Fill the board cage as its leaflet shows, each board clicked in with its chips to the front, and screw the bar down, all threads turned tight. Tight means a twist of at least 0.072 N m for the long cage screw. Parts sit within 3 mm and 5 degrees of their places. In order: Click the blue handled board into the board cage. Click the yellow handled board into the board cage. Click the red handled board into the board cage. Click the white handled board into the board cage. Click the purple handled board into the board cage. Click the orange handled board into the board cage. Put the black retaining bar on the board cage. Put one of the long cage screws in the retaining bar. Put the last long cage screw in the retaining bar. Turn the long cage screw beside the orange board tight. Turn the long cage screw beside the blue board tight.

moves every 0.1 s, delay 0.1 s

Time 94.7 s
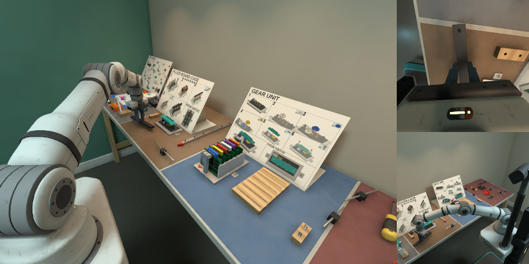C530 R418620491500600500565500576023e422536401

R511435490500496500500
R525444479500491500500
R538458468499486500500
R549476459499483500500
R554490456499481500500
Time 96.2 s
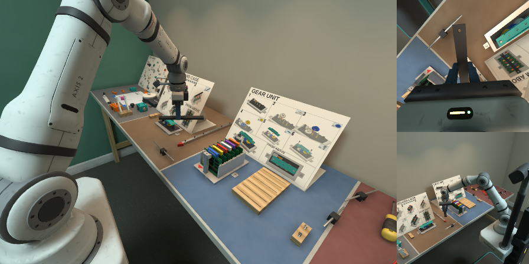C530 R482590436499600500489500599023e450484361

R556500455499480499500
R556500455499480499500
R555500454499480500500
R554501456500481500500
R547508462500483499500
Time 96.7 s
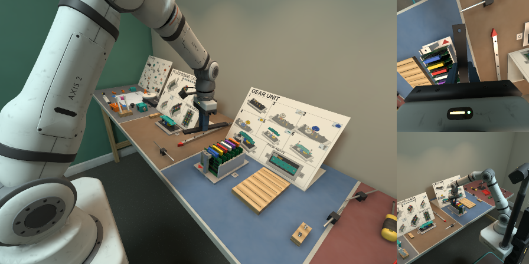C530 R510590412499600500455500589023e461481350

R537515470500487499500
R521519483499492499500
R509518493
R501511499
hold
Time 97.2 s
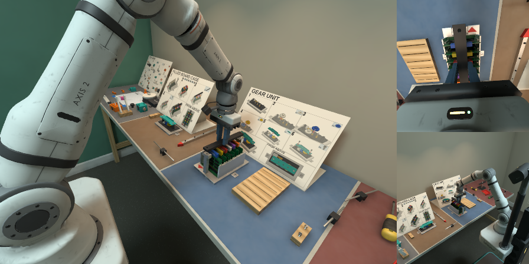C530 R525596399500600500439500579023e470484347

hold
hold
R500501501
R500502501
R500504500
R500504500
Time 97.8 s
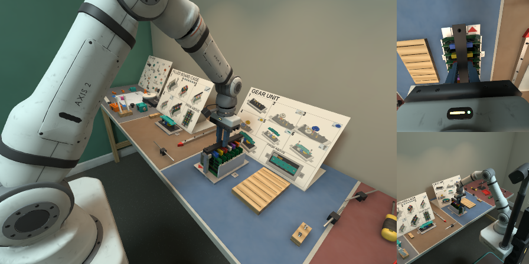C530 R525598399500600500439500579023e471484347

R500504500
R500504500
hold
hold
hold
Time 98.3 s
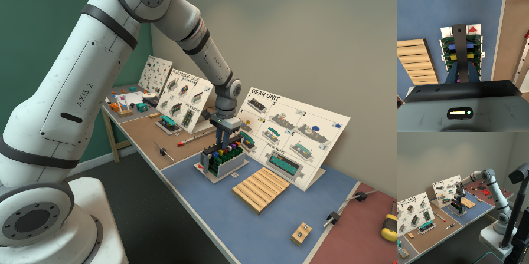C530 R525600399500600500439500579023e471485348

R500501500500500500510
R500501500500500500507
hold
hold
R500496500
